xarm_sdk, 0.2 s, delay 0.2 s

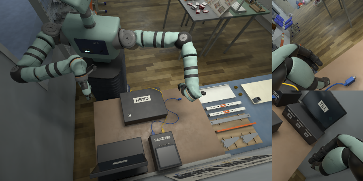R 398 43 243, 0 0 -100, 94 34 0, 0, tips 10 37 103, 18 40 105, 3 42 106. L 263 609 154, -5 16 -99, 95 32 0, 26, tips 12 -20 104, 18 -59 105, 4 -59 105. Base. Camera 721 319 926, -49 -2 -87, -8 100 2
right.set_servo_cartesian([397.6, 43.4, 242.8, 179.9, 0.2, 109.9])
right.set_gripper_position(0)
right.move_thumb(9.8, 36.5, 102.6)
right.move_index(18.3, 39.9, 104.8)
right.move_middle(2.8, 42.2, 105.5)
left.set_servo_cartesian([262.9, 608.8, 154.3, 179.9, -9.8, 108.5])
left.set_gripper_position(279)
left.move_thumb(12.4, -19.9, 104.4)
left.move_index(17.8, -59.0, 104.8)
left.move_middle(3.7, -59.0, 104.8)
base.move(0.0, 0.0, 0.0)

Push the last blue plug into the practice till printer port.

right.set_servo_cartesian([397.8, 43.4, 242.6, 179.9, 0.2, 109.9])
right.move_thumb(10.0, 36.5, 102.2)
right.move_index(19.0, 40.0, 104.9)
right.move_middle(3.4, 41.1, 104.8)
left.set_servo_cartesian([263.1, 608.3, 94.6, 180.0, -9.8, 108.5])
left.set_gripper_position(280)
left.move_thumb(12.3, -19.8, 104.4)
